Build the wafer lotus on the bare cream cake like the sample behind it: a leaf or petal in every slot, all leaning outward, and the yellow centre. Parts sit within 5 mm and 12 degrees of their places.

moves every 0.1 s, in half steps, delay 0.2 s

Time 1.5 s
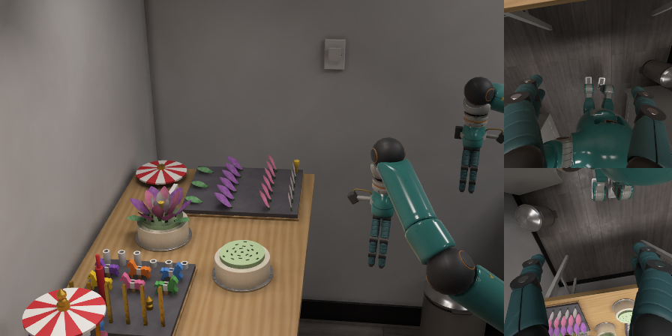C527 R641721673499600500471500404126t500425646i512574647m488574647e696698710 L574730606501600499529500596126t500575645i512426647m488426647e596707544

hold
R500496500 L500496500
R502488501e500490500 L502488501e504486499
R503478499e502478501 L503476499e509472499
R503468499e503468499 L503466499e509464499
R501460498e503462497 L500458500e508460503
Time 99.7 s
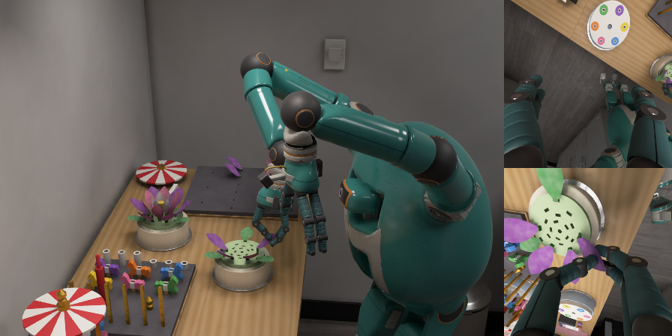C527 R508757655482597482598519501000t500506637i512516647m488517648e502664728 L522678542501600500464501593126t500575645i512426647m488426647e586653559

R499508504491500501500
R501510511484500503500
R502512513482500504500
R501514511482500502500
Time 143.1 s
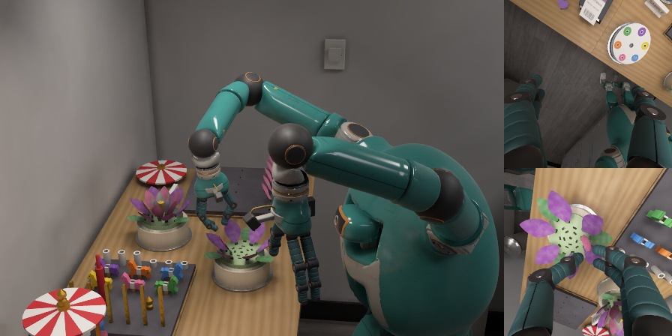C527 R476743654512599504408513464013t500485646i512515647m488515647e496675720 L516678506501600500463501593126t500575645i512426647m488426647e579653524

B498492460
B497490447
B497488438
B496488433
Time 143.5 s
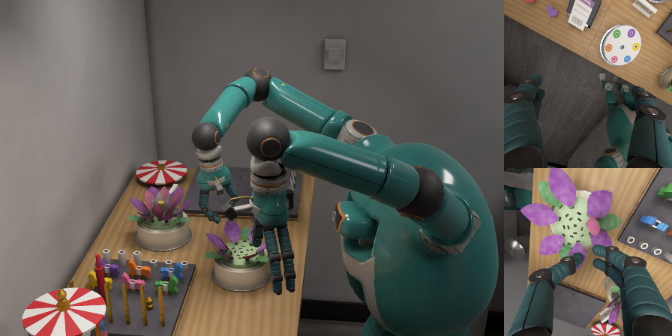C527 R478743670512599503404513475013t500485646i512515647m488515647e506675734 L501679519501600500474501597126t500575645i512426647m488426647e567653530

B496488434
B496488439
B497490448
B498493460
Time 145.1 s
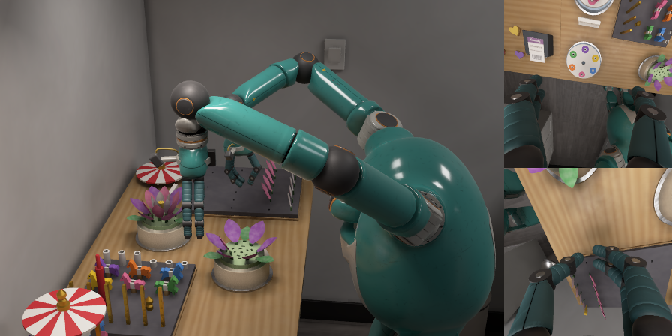C527 R493744715516599499412515546013t500485646i512515647m488515647e539675765 L472678558501600499502501600126t500575645i512426647m488426647e538653549

R511504542517590493500e519496513
R510506544518590491500e521496513
R508506543519590494500e518496510
R508506543521592494500
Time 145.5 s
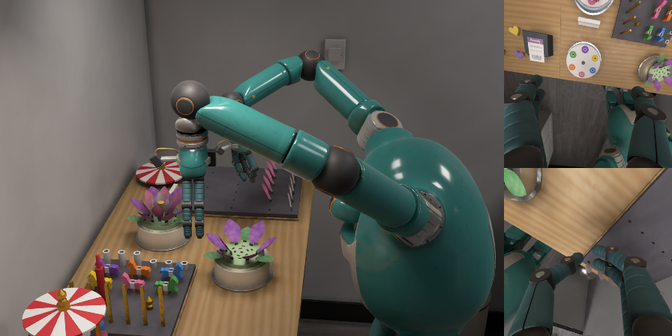C527 R495745725521598498463510592013t500485646i512515647m488515647e543674768 L472678557501600499502501600126t500575645i512426647m488426647e538653549

R510508544522590493500
R510508544522590491500
R508506543524588491500
R510506544524588491500e513496506
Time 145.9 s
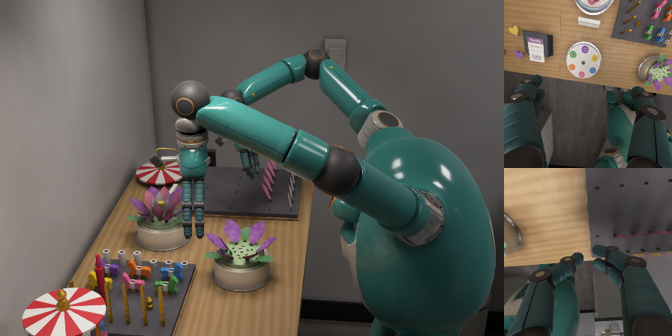C527 R498747735525597497531495595013t500485646i512515647m488515647e547675771 L472678558501600499502501600126t500575645i512426647m488426647e538653549

R510506544526588492500e513492505
R510506544529588491500
R510506544529588491500
R510514544529586491500
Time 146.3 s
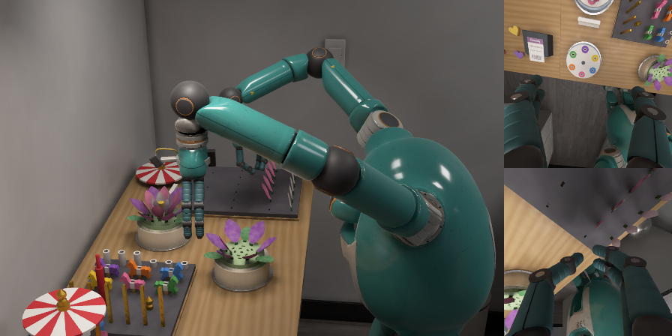C527 R500748744530595497582476552013t500485646i512515647m488515647e550674772 L472678558501600499502501600126t500575645i512426647m488426647e538653549

R508536539526574492500
R507556530521558494500
R503558516514534496500
R501548504e485508495
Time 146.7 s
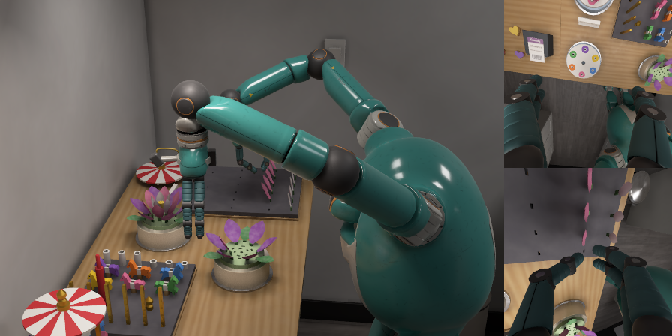C527 R502755753534594496594466495013t500485646i512515647m488515647e550677774 L472678558501600499502501600126t500575645i512426647m488426647e538653549

R500526500
hold
hold
R505514498499500502500
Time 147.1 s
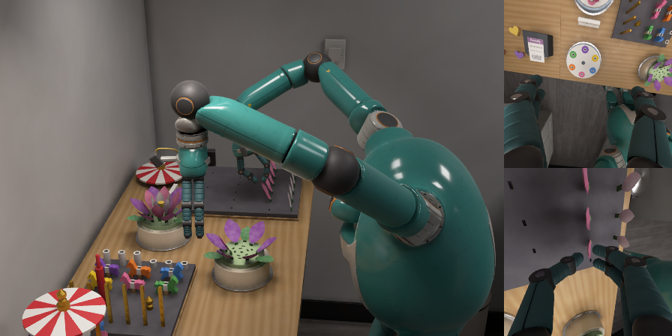C527 R502762754535594496593465489013t500485646i512515647m488515647e548678773 L472678557501600499502501600126t500575645i512426647m488426647e538653549

R508528494
R510530497e504514508
R510526497e507518511
R509520499
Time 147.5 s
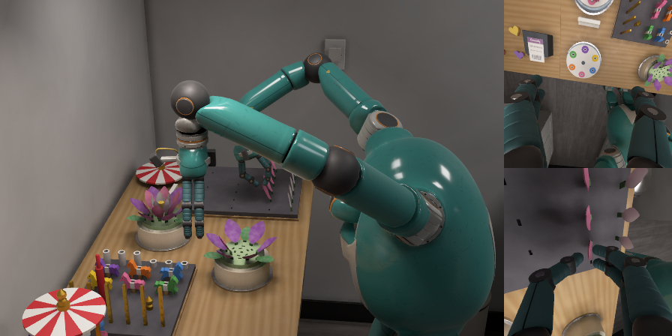C527 R503767753534594496593466489013t500485646i512515647m488515647e548680774 L472678558501600499502501600126t500575645i512426647m488426647e538653549

R506514500
hold
R500502500
hold
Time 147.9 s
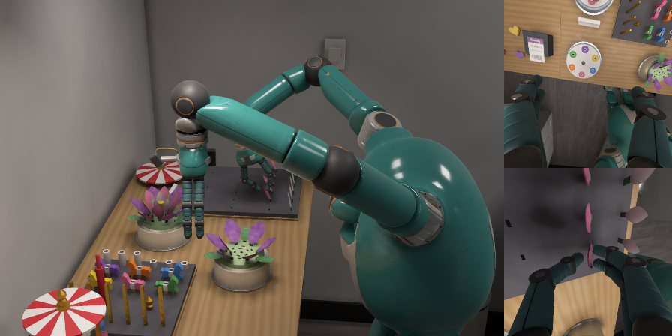C527 R505770753534594496593466489013t500485646i512515647m488515647e549681775 L472678558501600499502501600126t500575645i512426647m488426647e538653549

hold
Rt500505500i500494500m500494500
hold
Rt500505500i500494500m500494500
Rt500505500i500494500m500494500
Rt500505500i500499499m500499499
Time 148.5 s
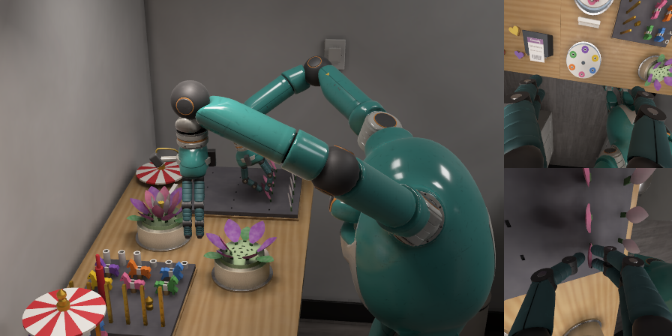C527 R505770753534594496593466489005t500489646i512511647m488511647e549681775 L472678558501600499502501600126t500575645i512426647m488426647e538653549

Rt500503498i500497498m500497498
Rt500504497i500495497m500495497
hold
hold
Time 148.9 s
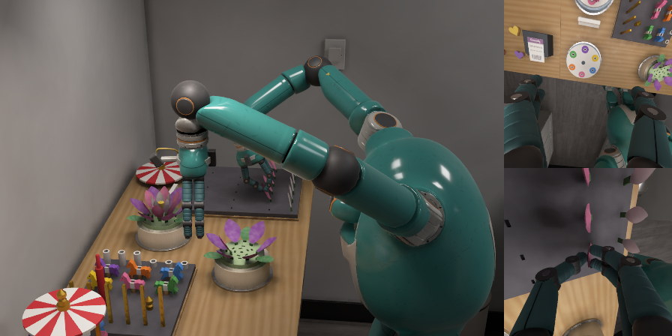C527 R505770753534594496593466489002t500491646i512510647m488510647e549681775 L472678558501600499502501600126t500575645i512426647m488426647e538653549

hold
R500498500
R500490500
R500482500
R500478500
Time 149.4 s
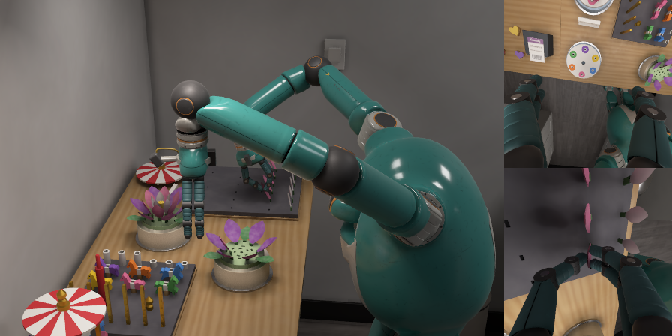C527 R505769753534594496593466489001t500491645i512509646m488509647e549681775 L472678558501600499502501600126t500575645i512426647m488426647e538653549

R500474500
R500454500
R500434494500498500500
R495424465499486504500
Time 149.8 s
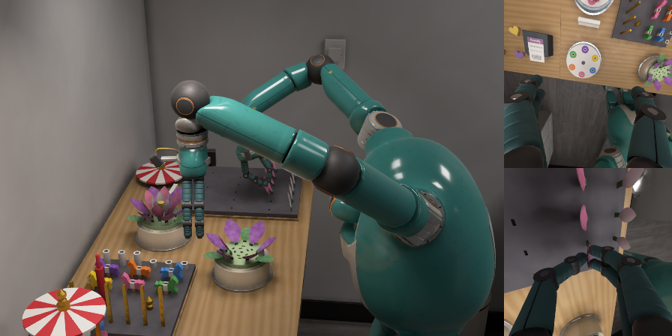C527 R505762753534594496593466489001t500491645i512509646m488509646e551679775 L472678558501600499502501600126t500575645i512426647m488426647e538653549

R490426429497472508500e495466484
R488446399498458512500e476464471
R486472379500452513500
R483486371500448513500
